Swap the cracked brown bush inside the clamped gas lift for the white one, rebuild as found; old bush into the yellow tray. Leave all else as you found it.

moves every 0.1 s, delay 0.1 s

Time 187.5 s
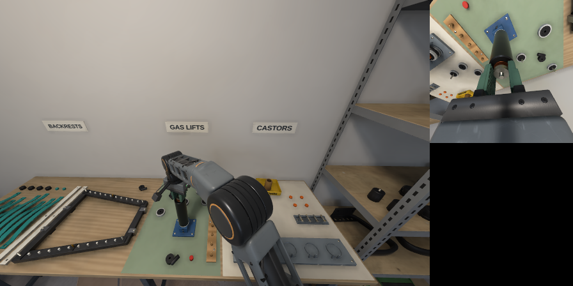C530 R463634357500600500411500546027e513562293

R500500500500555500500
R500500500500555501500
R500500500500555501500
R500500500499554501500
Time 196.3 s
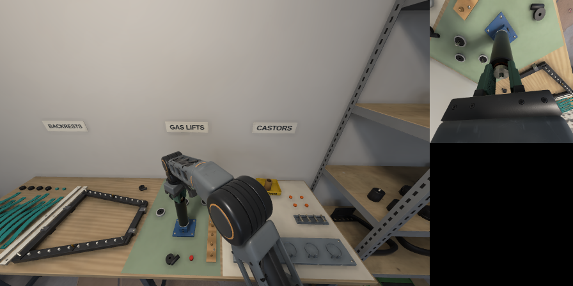C530 R463635357500600500451500413026e513562293

R500500500500455500500
R499500500500447500500
R500500500500445500500
R500500500500445500500
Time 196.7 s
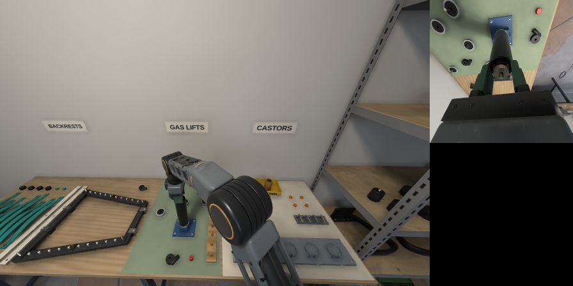C530 R463635357500600500516500401036e513562293

R500500500501445500500
R500500500501445500500
R501499500500445499500
R501499500500445499500
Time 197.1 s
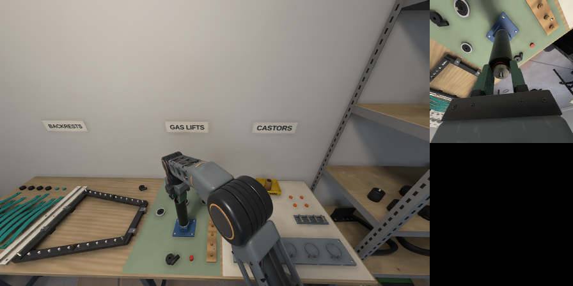C530 R463635357500600500584500446033e513562293

R500500500500445500500
R500500500500446500500
R500500500500445500500
R500500500501445500500
